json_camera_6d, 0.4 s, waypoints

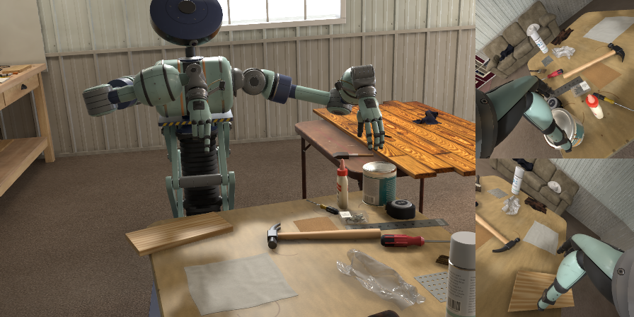R -95 -41 1655, 6 95 30, 8 29 -95, 72, tips 15 -12 123, 15 106 124, 6 44 74, -10 41 66. L 415 -59 1775, 4 92 39, -13 -38 91, 96, tips 15 12 123, 21 -106 124, 4 -106 125, -13 -107 122. Camera 1411, -6 -95 -30
{"right": {"position": [-0.095, -0.041, 1.655], "rotation": [0.995, -0.078, 0.062, 0.082, 0.291, -0.953], "gripper": 0.072, "thumb": [0.015, -0.012, 0.123], "index": [0.015, 0.106, 0.124], "middle": [0.006, 0.044, 0.074], "ring": [-0.010, 0.041, 0.066]}, "left": {"position": [0.415, -0.059, 1.775], "rotation": [-0.990, 0.085, -0.110, -0.134, -0.381, 0.915], "gripper": 0.096, "thumb": [0.015, 0.012, 0.123], "index": [0.021, -0.106, 0.124], "middle": [0.004, -0.106, 0.125], "ring": [-0.013, -0.107, 0.122]}}

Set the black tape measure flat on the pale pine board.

{"right": {"position": [-0.095, -0.041, 1.655], "rotation": [0.995, -0.078, 0.062, 0.082, 0.292, -0.953], "gripper": 0.072, "thumb": [0.015, -0.012, 0.123], "index": [0.015, 0.106, 0.124], "middle": [0.006, 0.043, 0.075], "ring": [-0.010, 0.041, 0.066]}, "left": {"position": [0.502, 0.007, 1.697], "rotation": [-0.980, 0.112, -0.165, -0.197, -0.428, 0.882], "gripper": 0.096, "thumb": [0.015, 0.012, 0.123], "index": [0.021, -0.106, 0.124], "middle": [0.004, -0.106, 0.125], "ring": [-0.013, -0.107, 0.122]}}
